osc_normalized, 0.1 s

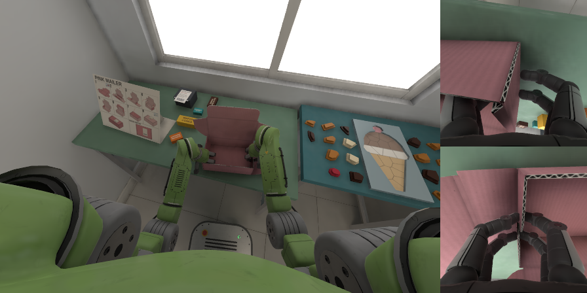R 495 -132 845, 18 1 -98, 0 100 1, 0, tips 19 5 140, 18 18 144, -18 15 142, -18 1 139. L 475 124 817, 33 -18 -92, 8 98 -16, 18, tips 19 17 126, 18 -18 128, -18 -15 130, -18 16 126. Base. Head 6 58. Camera 100 8 1557, 53 6 -85, 11 -99 0

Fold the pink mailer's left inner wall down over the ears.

[0.000, 0.000, 0.000, 0.000, 0.000, 0.000, 1.00, 0.000, 0.000, 0.000, 0.000, 0.000, 0.000, 0.000, 0.000, 0.000, 0.000, 0.000, 0.000, 0.001, 0.000, -0.006, 0.000, 0.000, 0.000, 0.73, 0.000, 0.000, 0.000, 0.000, 0.000, 0.000, 0.000, 0.000, 0.000, 0.000, 0.000, 0.000, 0.000, 0.000, 0.000, 0.000, 0.000]
